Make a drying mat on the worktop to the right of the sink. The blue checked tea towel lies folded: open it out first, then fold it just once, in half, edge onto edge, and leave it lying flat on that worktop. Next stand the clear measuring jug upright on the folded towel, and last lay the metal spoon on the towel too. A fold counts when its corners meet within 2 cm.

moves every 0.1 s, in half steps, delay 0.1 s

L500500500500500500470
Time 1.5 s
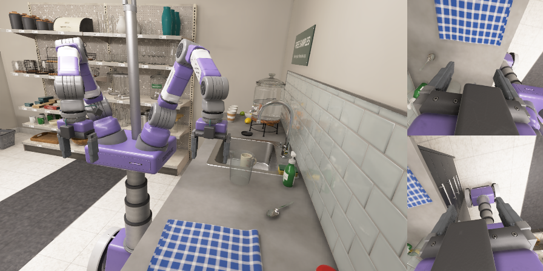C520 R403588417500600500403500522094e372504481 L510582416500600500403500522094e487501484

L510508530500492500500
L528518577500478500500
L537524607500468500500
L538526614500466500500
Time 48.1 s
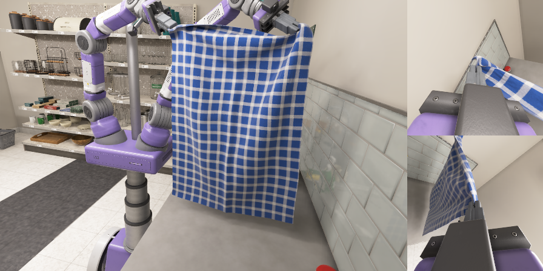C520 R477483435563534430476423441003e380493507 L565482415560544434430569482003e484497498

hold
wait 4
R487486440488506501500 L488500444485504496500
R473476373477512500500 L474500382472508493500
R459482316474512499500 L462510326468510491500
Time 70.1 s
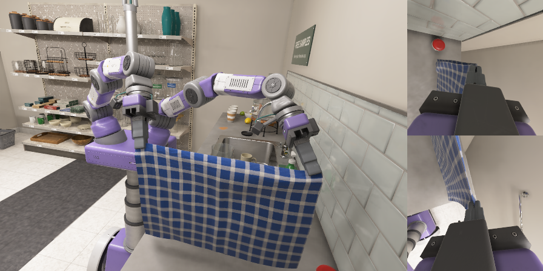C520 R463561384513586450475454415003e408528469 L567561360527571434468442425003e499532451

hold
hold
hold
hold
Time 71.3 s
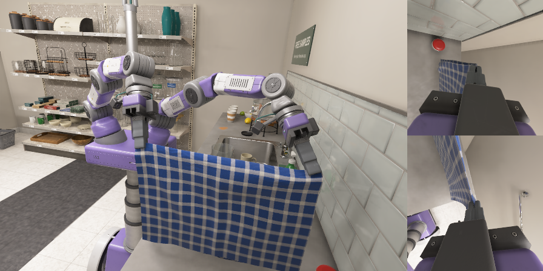C520 R463561384513586450475454415003e408528469 L567561360527571434468442425003e499532451

hold
hold
hold
hold
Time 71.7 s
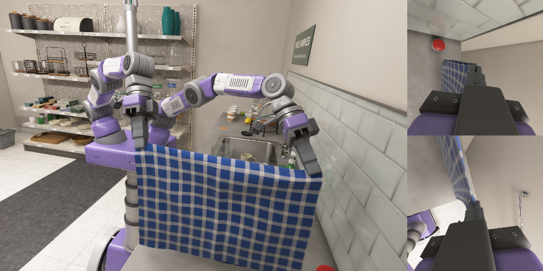C520 R463561384513586450475454415003e408528469 L567561360527571434468442425003e499532451

hold
hold
hold
hold
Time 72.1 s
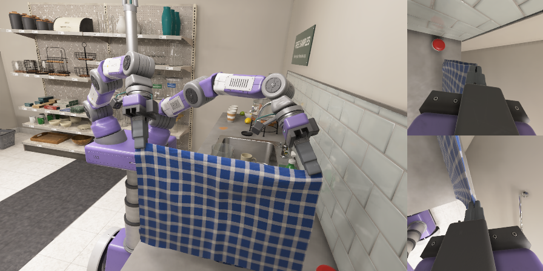C520 R463561384513586450475454415003e408528469 L567561360527571434468442425003e499532451

hold
hold
hold
hold
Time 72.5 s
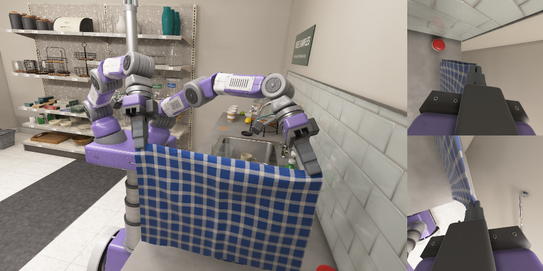C520 R463561384513586450475454415003e408528469 L567561360527571434468442425003e499532451

hold
hold
hold
hold
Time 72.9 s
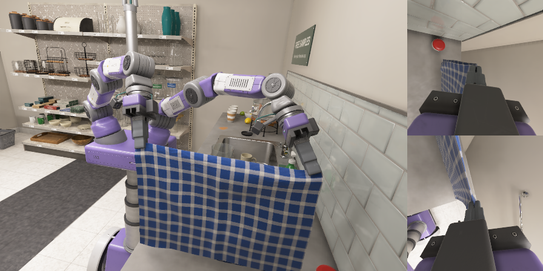C520 R463561384513586450475454415003e408528469 L567561360527571434468442425003e499532451

hold
hold
hold
hold
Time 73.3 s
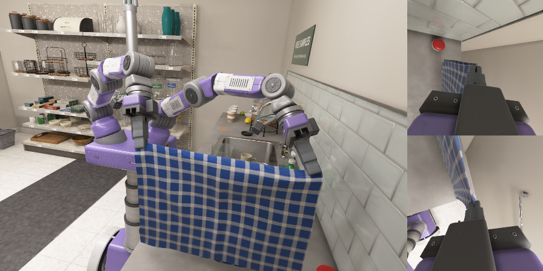C520 R463561384513586450475454415003e408528469 L567561360527571434468442425003e499532451

hold
hold
hold
hold
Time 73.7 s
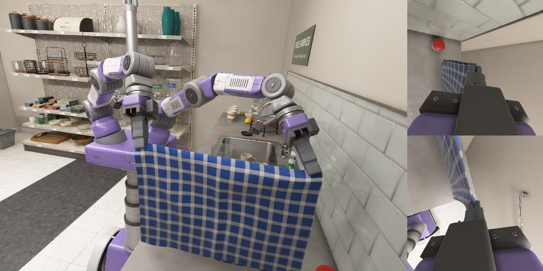C520 R463561384513586450475454415003e408528469 L567561360527571434468442425003e499532451

hold
hold
hold
hold
